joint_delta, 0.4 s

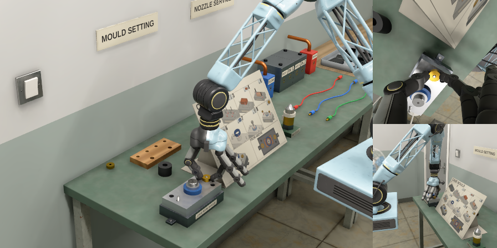R joints -1 39 51 119 -46 43 -137, 479 370 86, 1 0 -100, -78 -63 0, 20, tips 0 -24 175, 30 119 162, 0 19 177, -30 113 167. Torso joints 528. Base. Camera -574 1440 1023, 66 -61 -45, -67 -74 2

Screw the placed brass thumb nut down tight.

R447468429498574470770485t500539479i500487509m500447464r500495503 B500500500
